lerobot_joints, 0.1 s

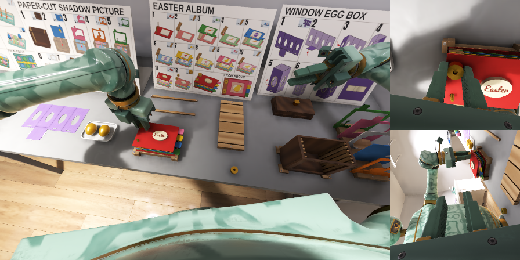R joints 45 71 -39 83 -55 105 -45, 452 -327 200, -4 99 -12, 14 -12 -98, 24. L joints 88 36 -86 115 115 -111 -90, 436 128 75, 0 1 -100, -41 -91 -1, 21. Torso joints 263. Base. Head -7 60. Camera 163 -8 480, 49 -6 -87, -13 -99 0
{"right_j1.pos": 45.5, "right_j2.pos": 71.2, "right_j3.pos": -39.2, "right_j4.pos": 83.1, "right_j5.pos": -55.0, "right_j6.pos": 105.0, "right_j7.pos": -45.2, "right_grip.pos": 22, "left_j1.pos": 88.2, "left_j2.pos": 36.4, "left_j3.pos": -86.3, "left_j4.pos": 115.2, "left_j5.pos": 115.1, "left_j6.pos": -111.1, "left_j7.pos": -89.6, "left_grip.pos": 20, "t1.pos": 262.8, "forward.pos": 0.0, "left.pos": 0.0, "turn_left.pos": 0.0, "pan.pos": -7.4, "tilt.pos": 60.1}

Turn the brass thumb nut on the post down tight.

{"right_j1.pos": 45.5, "right_j2.pos": 71.2, "right_j3.pos": -39.2, "right_j4.pos": 83.0, "right_j5.pos": -55.0, "right_j6.pos": 105.2, "right_j7.pos": -45.3, "right_grip.pos": 22, "left_j1.pos": 85.2, "left_j2.pos": 36.0, "left_j3.pos": -83.1, "left_j4.pos": 115.6, "left_j5.pos": 114.6, "left_j6.pos": -114.1, "left_j7.pos": -113.1, "left_grip.pos": 0, "t1.pos": 262.6, "forward.pos": 0.1, "left.pos": -0.1, "turn_left.pos": 0.0, "pan.pos": -7.5, "tilt.pos": 60.0}
